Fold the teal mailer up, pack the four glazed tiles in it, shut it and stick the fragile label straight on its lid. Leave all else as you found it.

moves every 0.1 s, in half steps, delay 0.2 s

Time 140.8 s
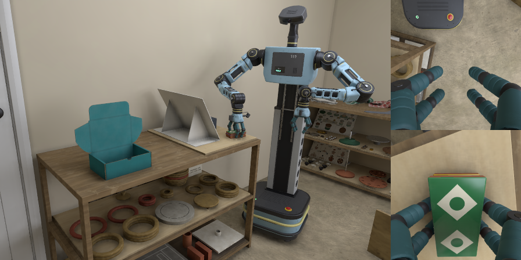C516 R566633684500600500541500409048t519469630i519533631m481533631r481469631e550566758 L656618663500600500584500446033t518525631i519475631m481476631r481524631e732560654

R489378512500518500500t500526492r500542482
R468396530500526500500r500541482
R444426553502536500500
R423458572502542499500
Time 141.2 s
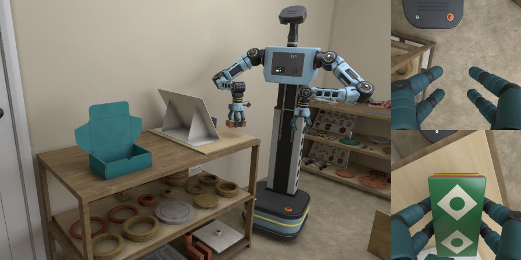C516 R565614685500600499532499405048t519469630i519533631m481533631r481469631e547561759 L656618663499600500584500446033t518525631i519475631m481476631r481524631e732560654

R413480582502544499500
R410490586500542500500
R410494586500542500500
R410496586500542500500
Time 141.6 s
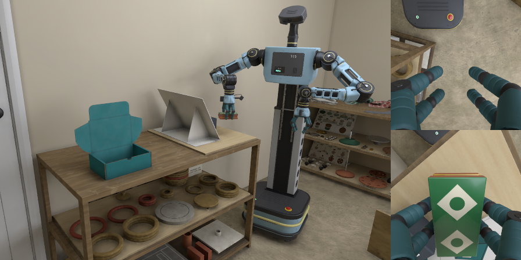C516 R554608695500600500512500401048t519469630i519533631m481533631r481469631e542554771 L656618663499600500584500446033t518525631i519475631m481476631r481524631e732560654

R410496586502542500500
R410496586501540502500
R410494584501540502500
R412494584501540502500
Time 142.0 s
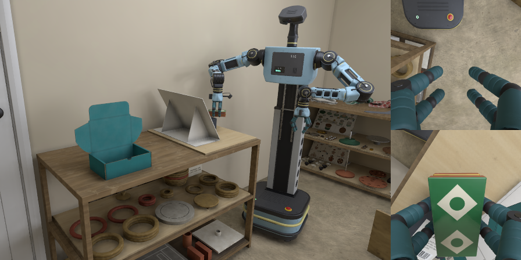C516 R536608711501600500483500401048t519469630i519533631m481533631r481469631e540543786 L656618663499600500584500446033t518525631i519475631m481476631r481524631e732560654

R412494584502542500500
R412494584500542500500
R410494584500542500500
R410494586500542502500
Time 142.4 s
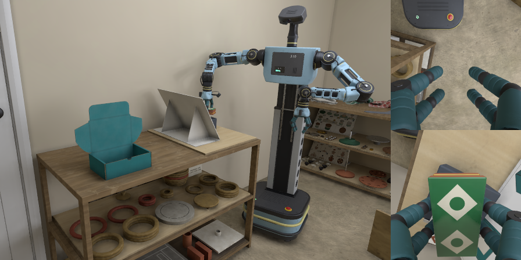C516 R521608726500600500460500409048t519469630i519533631m481533631r481469631e541530795 L656618663500600500584500446033t518525631i519475631m481476631r481524631e732560654

R410492584501540502500
R412500584501542502500
R415510581501544502500
R431536568500538502500
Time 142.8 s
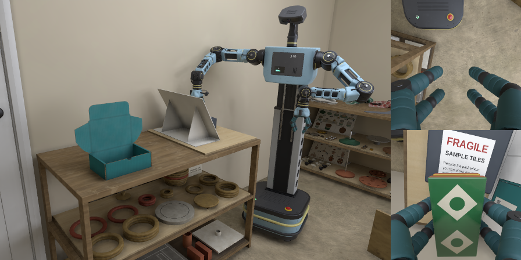C516 R506607739500600500440500420048t519469630i519533631m481533631r481469631e542520798 L656618663500600500584500446033t518525631i519475631m481476631r481524631e732560654

R454570547
R478586526
R495584511
R504568499
